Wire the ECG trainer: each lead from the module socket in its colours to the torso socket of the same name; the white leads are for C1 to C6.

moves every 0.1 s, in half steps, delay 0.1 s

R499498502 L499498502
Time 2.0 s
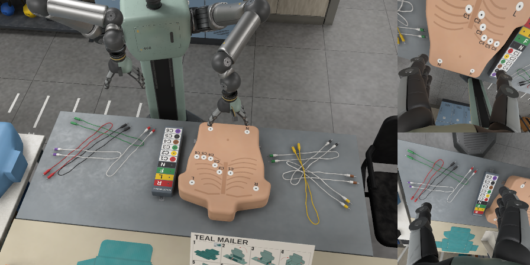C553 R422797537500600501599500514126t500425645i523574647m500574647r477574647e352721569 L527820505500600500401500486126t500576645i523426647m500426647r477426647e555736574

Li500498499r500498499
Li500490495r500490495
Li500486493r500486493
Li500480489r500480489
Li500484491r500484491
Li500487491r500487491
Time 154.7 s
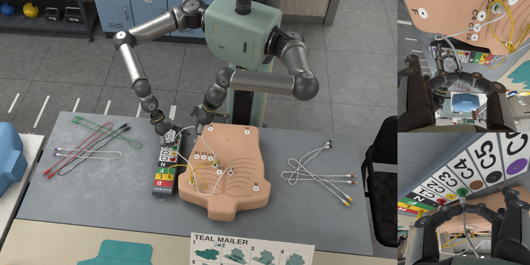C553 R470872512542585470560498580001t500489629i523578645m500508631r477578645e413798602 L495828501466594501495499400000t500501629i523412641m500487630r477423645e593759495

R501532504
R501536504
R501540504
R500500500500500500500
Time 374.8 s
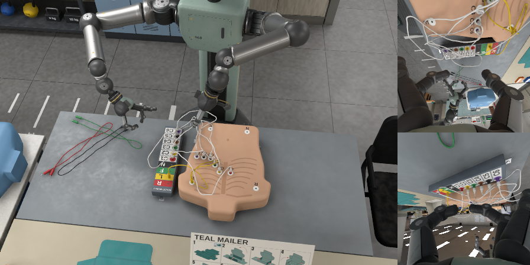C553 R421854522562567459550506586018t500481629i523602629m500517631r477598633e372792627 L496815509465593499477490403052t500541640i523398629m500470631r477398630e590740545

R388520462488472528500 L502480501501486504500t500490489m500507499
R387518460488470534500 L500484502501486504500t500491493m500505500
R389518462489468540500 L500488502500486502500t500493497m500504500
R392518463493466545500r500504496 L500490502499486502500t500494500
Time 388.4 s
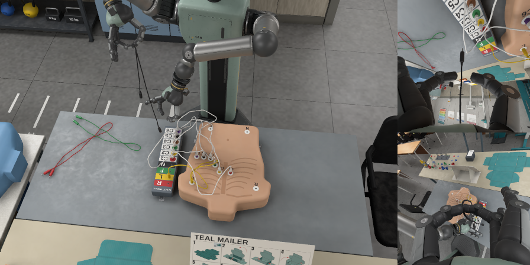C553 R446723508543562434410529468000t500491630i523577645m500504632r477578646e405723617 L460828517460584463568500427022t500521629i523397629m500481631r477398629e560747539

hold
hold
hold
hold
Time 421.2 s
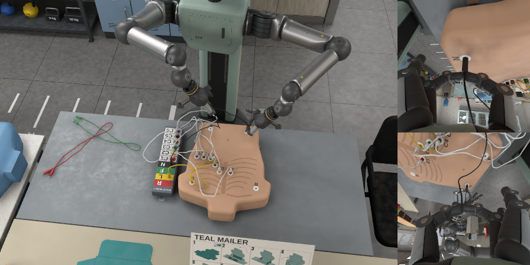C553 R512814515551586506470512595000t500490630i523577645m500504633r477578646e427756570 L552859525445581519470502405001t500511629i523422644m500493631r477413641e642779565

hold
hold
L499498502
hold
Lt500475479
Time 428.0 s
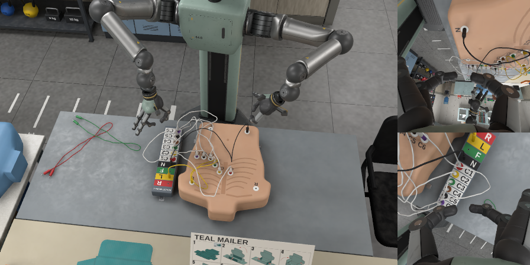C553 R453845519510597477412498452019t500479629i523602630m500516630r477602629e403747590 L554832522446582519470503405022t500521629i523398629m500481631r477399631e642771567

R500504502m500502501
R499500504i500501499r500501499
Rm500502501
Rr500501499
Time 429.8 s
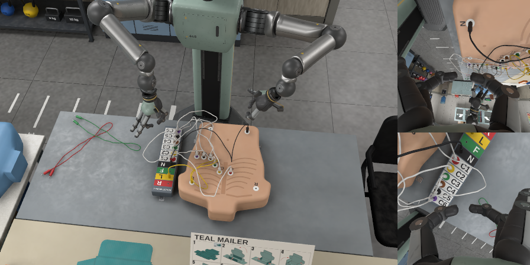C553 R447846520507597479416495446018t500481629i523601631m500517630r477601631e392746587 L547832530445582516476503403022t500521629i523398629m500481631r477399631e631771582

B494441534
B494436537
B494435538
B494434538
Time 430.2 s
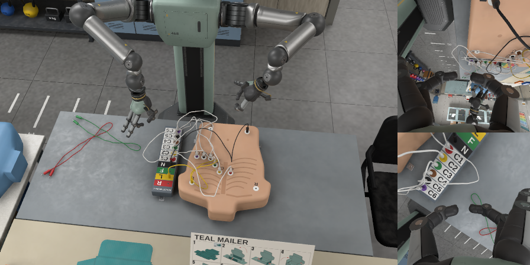C553 R434846522510597480423495436018t500481629i523601631m500517630r477601631e374746582 L532831544443582509488503401022t500521629i523398629m500481631r477399631e611771603

B494433539
B495437537
B495440535
B495445533
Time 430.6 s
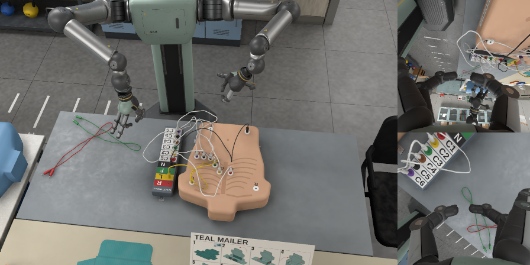C553 R423846522512597481430495429018t500481629i523601631m500517630r477601631e355746574 L519831554443582503498503400022t500521629i523398629m500481631r477399631e588771623

B495453528
B496460524
B497468519
B498478513
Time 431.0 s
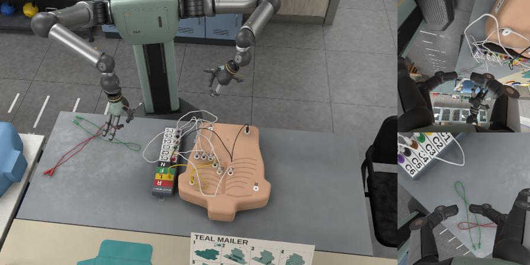C553 R415846521514597482436495423018t500481629i523601631m500517630r477601631e344746568 L507831560443582498506503400022t500521629i523398629m500481631r477399631e573771635

B498488507
hold
hold
hold
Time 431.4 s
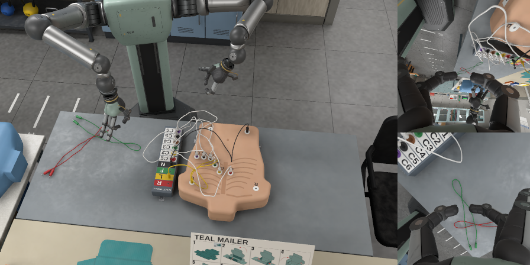C553 R413846521514597483438495422018t500481629i523601631m500517630r477601631e342746567 L505832562443582497508503400022t500521629i523398629m500481631r477399631e570771636

hold
hold
hold
hold
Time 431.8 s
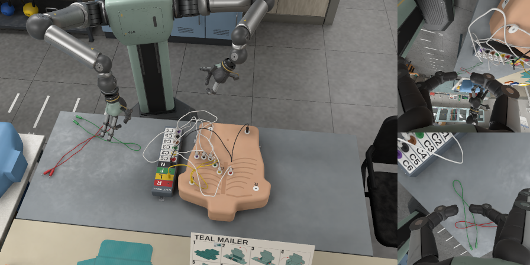C553 R414846521514597482438495422018t500481629i523601631m500517630r477601631e342746567 L505832562442582498508503400022t500521629i523398629m500481631r477399631e570771637

hold
hold
R497522503
R497548503
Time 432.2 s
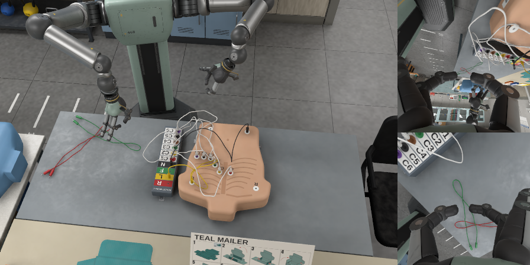C553 R414847521514597482438495422018t500481629i523601631m500517630r477601631e342747567 L505832562442582497508503400022t500521629i523398629m500481631r477399631e570771637

R494568501500502500500
R496578501
R497586503500502500500
R497586503500504500500
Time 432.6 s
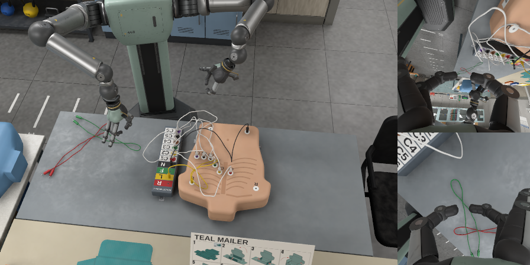C553 R413865521513598483437495423018t500481629i523601631m500517630r477601631e344757562 L505832562442582497508503400022t500521629i523398629m500481631r477399631e570771637

R497588503
R499584502
R497576503e502566483
R496564501
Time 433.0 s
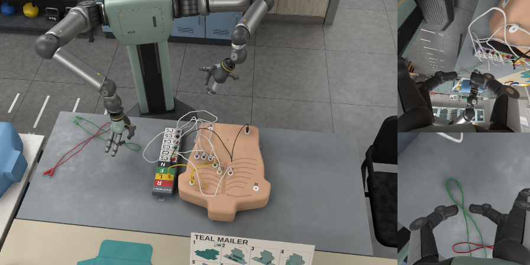C553 R413882521513598483436495424018t500481629i523601631m500517630r477601631e346770557 L505832562442582497508503400022t500521629i523398629m500481631r477399631e570771637

R496544501
R499528502
R500516502
R499512502t500501501i500502498m500499500r500502498
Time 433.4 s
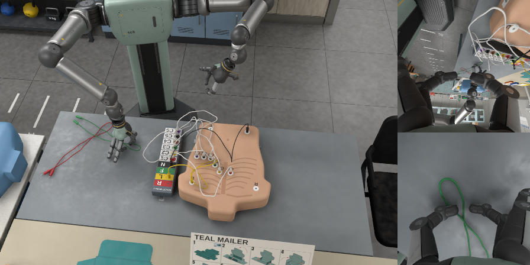C553 R413890521513598483436495424016t500483628i523601631m500517630r477601631e347775556 L505832562442582497508503400022t500521629i523398629m500481631r477399631e570771637

R496512501t500503502m500495500
hold
Rt500497502
Rt500496502m500496500
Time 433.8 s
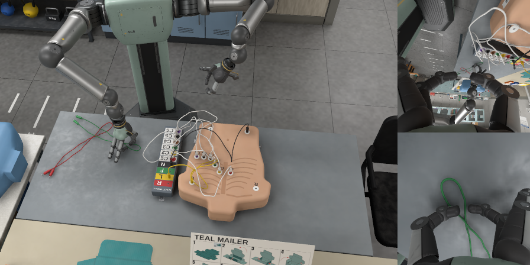C553 R413891522514598483436496423010t500485627i523600631m500513630r477600631e347775556 L505832562442582497508503400022t500521629i523398629m500481631r477399631e570771636

Rm500496501
Rm500496501
Rm500496501
Rm500496501
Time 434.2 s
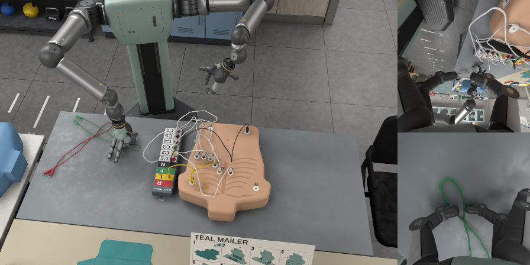C553 R413891521514598482436495424008t500483626i523600631m500508630r477600631e347775556 L505832562442582497508503400022t500521629i523398629m500481631r477399631e570771636

R497508503m500496501
Rm500496501
Rm500496501
Rm500496501
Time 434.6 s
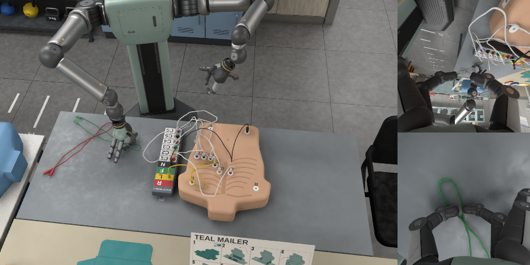C553 R413891521514598482436495424003t500483626i523600631m500504630r477600631e347775556 L505832562442582497508503400022t500521629i523398629m500481631r477399631e570771636

Rt500500503m500499501
Rt500505501i500501499m500495497r500501499
Rt500510498i500498502m500488492r500498502
Rt500513495i500495504m500483487r500495504
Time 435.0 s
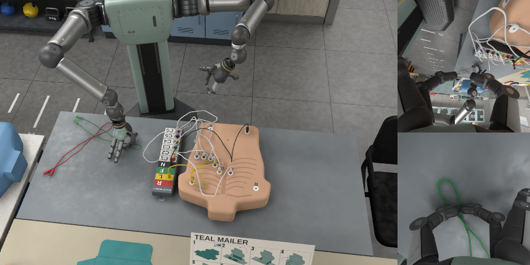C553 R413891521514598483436495423000t500485626i523599632m500501629r477600632e347775556 L505832562442582497508503400022t500521629i523398629m500481631r477399631e570771636

Ri500493505m500484488r500492506
Ri500493505m500483488r500492506
Rt500512495i500493505r500494505
Ri500493504m500483487r500494505
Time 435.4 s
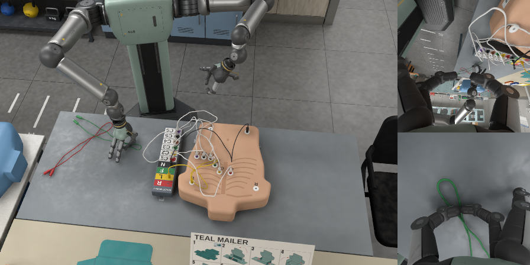C553 R413891521513598482436495424000t500486627i523591638m500501630r477598633e347775556 L505832562442582497508503400022t500521629i523398629m500481631r477399631e570771636

R494506500t500513494i500493504
R494490500i500494503m500482486r500492506
R494472501i500494503r500492506
R497456503t500513493i500494503m500481485
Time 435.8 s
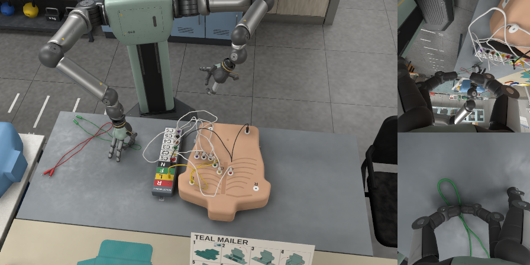C553 R413887521513598482436495424000t500487628i523583643m500501631r477591639e347773557 L505832562442582498508503400022t500521629i523398629m500481631r477399631e570771636

R495448505t500512494i500494503m500482487r500497502
R489442507t500508496i500494502m500487491r500498501
R486438510t500506497i500496502m500490493
R479430514t500507497i500498501r500499501
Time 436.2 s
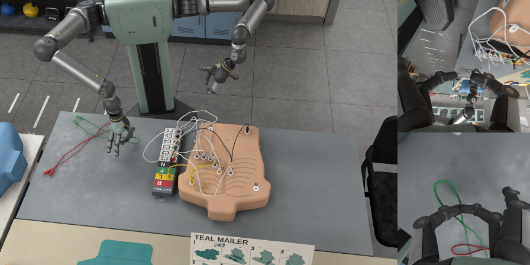C553 R411876522513598482436495424000t500487629i523577645m500501632r477588640e342766559 L505832562442582497508503400022t500521629i523398629m500481631r477399631e570771637

R473422515r500497502
R466418519
R460418522500502498500t500508495i500501500m500487491r500499500
R459420525499502496500t500509494m500486489e448460546
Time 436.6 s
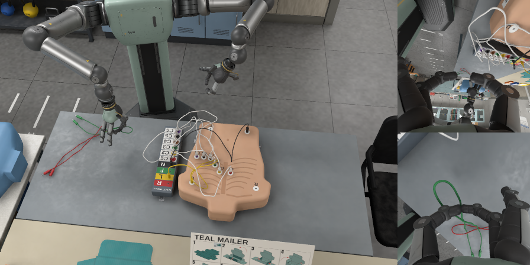C553 R404858526514597482435495424000t500487629i523577645m500502632r477586642e332757567 L505832562442582498508503400022t500521629i523398629m500481631r477399631e570771637

R455420526501502496500t500510494m500484488r500500499
R453420526500504494500t500511493m500482486r500497502 L498498500500498500500
R453422526498506492500t500513492m500480484r500495503 L498498500502496500500
R453426526498506492500t500513491m500480483r500494503 L498498500
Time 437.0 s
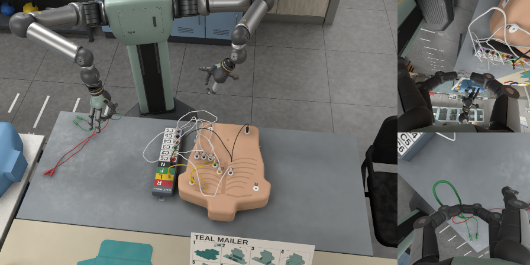C553 R393839532518596480432497426000t500488629i523578645m500502632r477583643e318751580 L505832562442582497510504401022t500521629i523398629m500481631r477399631e570771637

R453422526498506490500r500498501 L498498500502498500500
R455420528499506488500r500499500 L500498498502496500500
R457422525499506488500r500498500e449504562 L500496498501494498500
R462418522497508486500r500498501e455506561 L500496498501494498500
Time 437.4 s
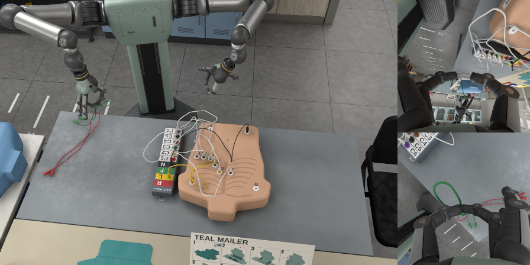C553 R384824536525594477429502429000t500488629i523578645m500502632r477580644e304752594 L505831561443582497513505401022t500521629i523398629m500481631r477399631e570771636

R467414518496510484500r500497501e460512555 L500498498502494500500
R477412514496510483500e470512545 L500498498504492499500
R486408510495510481500 L499498496504492499500
R493410506493510481500t500512492m500482485 L499496494504492499500
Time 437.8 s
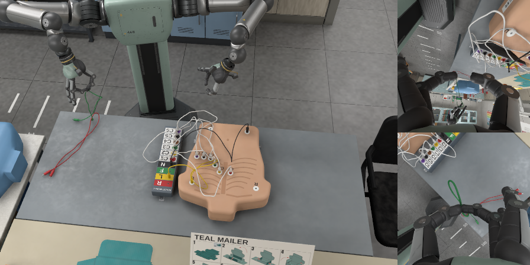C553 R379802539537588470424510435000t500488629i523578645m500502632r477577645e296755605 L505831560444583496519508402022t500521629i523398629m500481631r477399631e570770635

R499408502493510479500t500508495i500499500m500487490r500499500 L499496494503490497500
R499402502492510477500t500506496m500489492 L500496492503488497500
R499398502492510475500e492498525 L498496492504488499500
R500390502489508474500t500508495m500487491r500501500 L497494488503484497500
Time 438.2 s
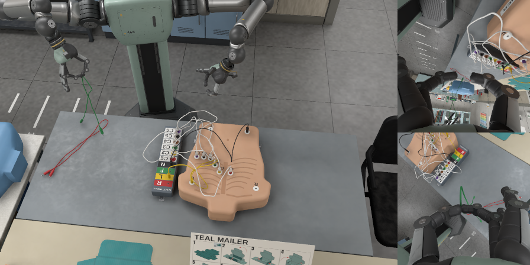C553 R379783539548580463422519440000t500488630i523577646m500502632r477576645e293756611 L505830558445584494526510404022t500521629i523398629m500481631r477399631e569770634

R507388502489506474500t500509494m500486489 L497492486501482498500
R527388500489504474500t500510493m500484487 L496492484501482498500
R553392497490502476500t500512493m500482486 L496494483501482496500
R577406493491500480500t500513492i500501500m500480484e527468467 L496494483501484496500
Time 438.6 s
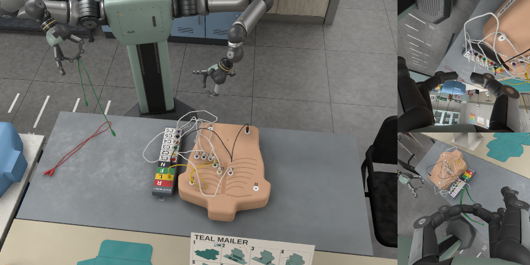C553 R385758538560566456425529441000t500488629i523577646m500502632r477578645e295752612 L504829554449585488539511409022t500521629i523398629m500481631r477399631e569769633

R589420492492496485500t500513491m500480483e536464456 L498494484500486498500
R599430492495492487500e545454458 L496492483498486499500
R605436492495492489500t500513491 L494492485498486499500
R607444492496492491500 L495492487498488499500
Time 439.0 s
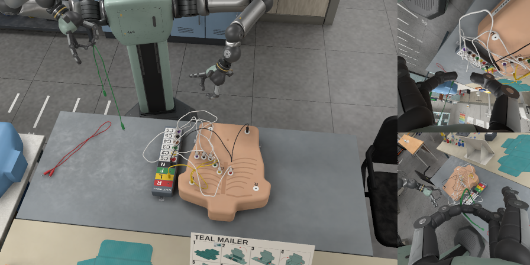C553 R407742536568558456431533436000t500488630i523578645m500502632r477578645e304742603 L503828550452586482549509413022t500521629i523398629m500481631r477399631e568769632

R611452491496490493500 L495494487495488497500
R613458490497490495500 L494494485496490499500
R617462489499490494500e579454460 L494494485496490499500
R617468489499490496500 L494494485496490499500
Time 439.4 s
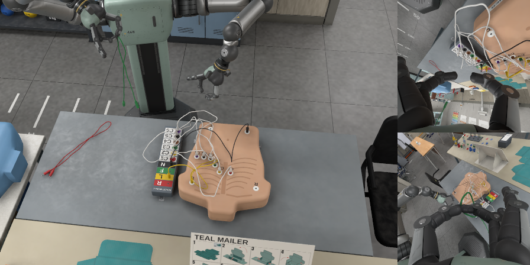C553 R432733534574555461437535431000t500488630i523578645m500502632r477578645e320731594 L502827546455586476556506418022t500521629i523398629m500481631r477399631e568768631

R617474489499490496500 L493494487496490499500
R611482491499490496500 L493494487496492499500
R603492491500492498500 L493494489496492499500
R595496493498494499500 L493494489496494499500
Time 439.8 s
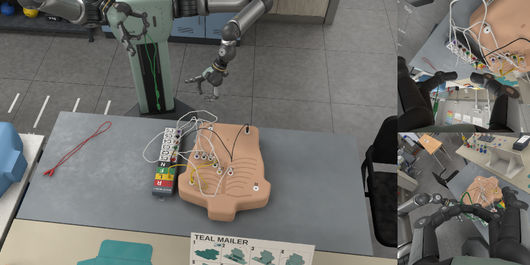C553 R460729531577554467443536426000t500488630i523578645m500502632r477578645e340725586 L501826542457585469562503422022t500521629i523398629m500481631r477399631e568768630

R585498493498496499500 L494496491496494499500
R573498494500498498500 L494496493496494499500
R565498496t500512492m500481485 L493496496
R551500498t500508495m500487490r500499500 L495496495498498500500
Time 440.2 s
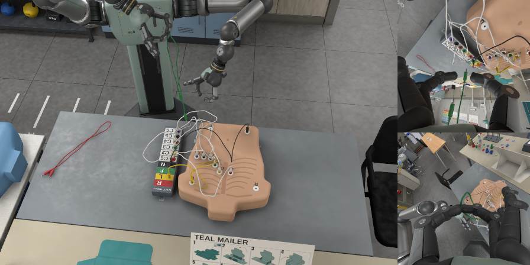C553 R476729530578554469445536425000t500488630i523578645m500502632r477578645e355722583 L500825540459585466565501424022t500521629i523398629m500481631r477399631e568768630

R539500499t500507496m500489492 L495496495496496501500
R529498499 L495496497
R521496501r500501500 L496496499
R511498501
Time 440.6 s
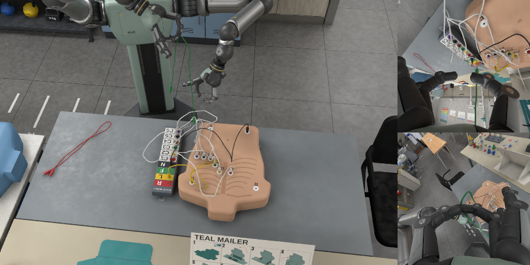C553 R484729529578554469445537425000t500488630i523578645m500502632r477577645e363721582 L500825539459584464566500425022t500521629i523398629m500481631r477399631e568768629

hold
hold
hold
hold
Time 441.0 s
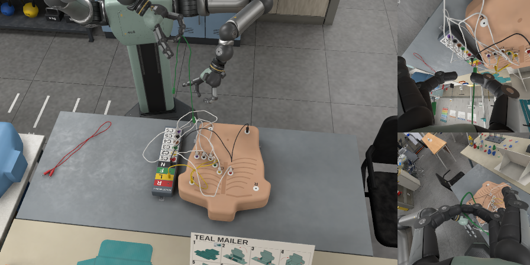C553 R484730529578554468445537425000t500488630i523578645m500502632r477578645e363722582 L500825539459584464566500425022t500521629i523398629m500481631r477399631e568768629

hold
R495496503
hold
hold
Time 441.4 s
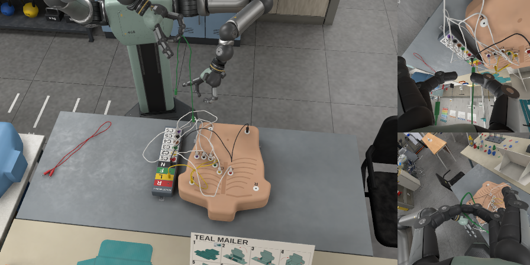C553 R484729529578554468445537425000t500488630i523578645m500502632r477578645e363721582 L500825539459584464566501425022t500521629i523398629m500481631r477399631e568768629

hold
hold
hold
hold
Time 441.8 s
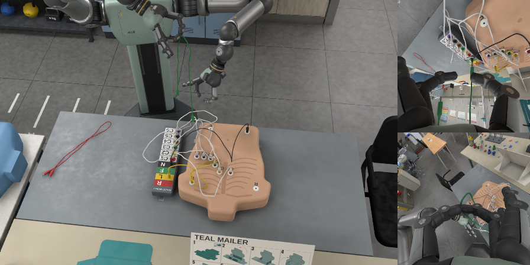C553 R484729529578554468445537425000t500488630i523578645m500502632r477578645e363721582 L500825539459584464566500425022t500521629i523398629m500481631r477399631e568768629

hold
hold
hold
hold
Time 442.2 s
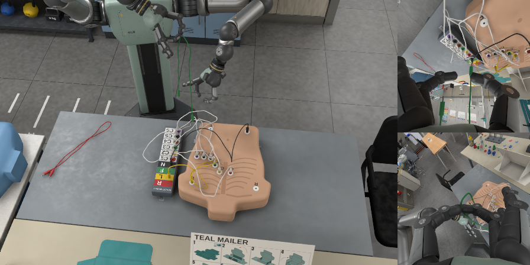C553 R484729529578554468445537425000t500488630i523578645m500502632r477578645e363721582 L500825539459584464566500425022t500521629i523398629m500481631r477399631e568768629

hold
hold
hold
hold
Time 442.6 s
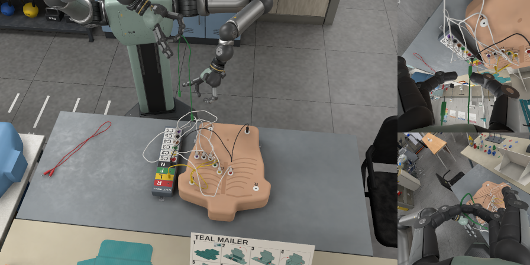C553 R484729529578554468445537425000t500488630i523578645m500502632r477578645e363721582 L500825539459584464566500425022t500521629i523398629m500481631r477399631e568768629

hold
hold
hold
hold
